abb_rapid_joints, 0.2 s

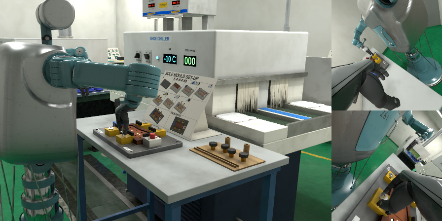R joints 98 69 -106 138 94 -45 -27, 308 -159 71, 0 0 -100, 1 100 0, 10, tips 15 29 124, 16 62 126, 6 45 65. L joints 88 90 -76 122 127 -80 -71, 315 321 153, 0 0 -100, 18 98 0, 64, tips 15 -7 124, 21 -87 126, 4 -86 125. Torso joints 291. Base. Camera -230 -1279 442, 54 81 -23, 83 -55 1
T_ROB_R: MoveAbsJ [98.1,68.7,-105.9,138.1,94.4,-45.0,-27.0], vmax, fine, tool0;
T_ROB_R: g_MoveTo 10.0;
T_ROB_R: Set_thumb [15.3,28.7,123.7];
T_ROB_R: Set_index [15.5,62.5,125.5];
T_ROB_R: Set_middle [6.4,44.8,65.0];
T_ROB_L: MoveAbsJ [88.0,90.3,-76.5,121.7,126.7,-79.9,-70.8], vmax, fine, tool0;
T_ROB_L: g_MoveTo 64.4;
T_ROB_L: Set_thumb [15.0,-6.9,124.4];
T_ROB_L: Set_index [21.1,-86.6,125.7];
T_ROB_L: Set_middle [3.9,-86.1,125.2];
Set_torso [291.4];
Set_base [0.0,0.0,0.0];

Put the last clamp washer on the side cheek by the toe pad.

T_ROB_R: MoveAbsJ [97.4,68.6,-106.3,137.9,93.5,-44.5,-27.1], vmax, fine, tool0;
T_ROB_R: g_MoveTo 0.0;
T_ROB_R: Set_thumb [15.5,34.8,122.1];
T_ROB_R: Set_index [16.3,56.5,123.9];
T_ROB_R: Set_middle [6.3,44.8,64.9];
T_ROB_L: g_MoveTo 64.6;
T_ROB_L: Set_index [21.2,-87.0,125.8];
T_ROB_L: Set_middle [3.9,-85.7,125.3];
Set_base [0.1,0.1,0.0];
